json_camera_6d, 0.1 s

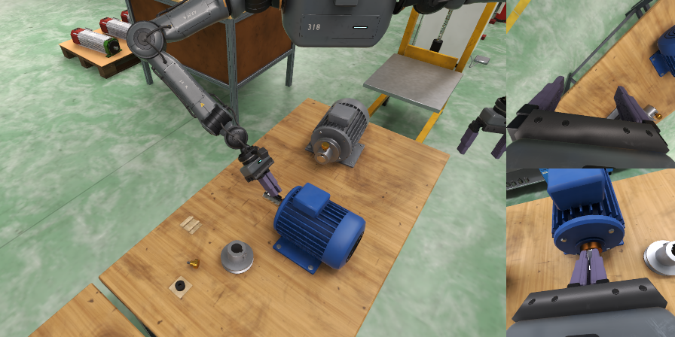R 69 70 1031, 58 80 17, -62 57 -55, 8. L 650 -51 943, -14 78 61, -99 -12 -6, 94. Base. Camera 924, 0 -70 -72
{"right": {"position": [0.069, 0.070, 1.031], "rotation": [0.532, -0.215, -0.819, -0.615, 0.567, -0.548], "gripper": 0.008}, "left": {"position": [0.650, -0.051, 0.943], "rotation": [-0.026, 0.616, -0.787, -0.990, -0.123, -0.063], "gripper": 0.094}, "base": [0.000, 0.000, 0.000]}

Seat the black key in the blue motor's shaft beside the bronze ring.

{"right": {"position": [0.069, 0.073, 1.034], "rotation": [0.532, -0.215, -0.819, -0.615, 0.567, -0.548], "gripper": 0.000}, "left": {"position": [0.650, -0.051, 0.943], "rotation": [-0.026, 0.616, -0.787, -0.990, -0.122, -0.063], "gripper": 0.094}, "base": [0.000, 0.000, 0.000]}
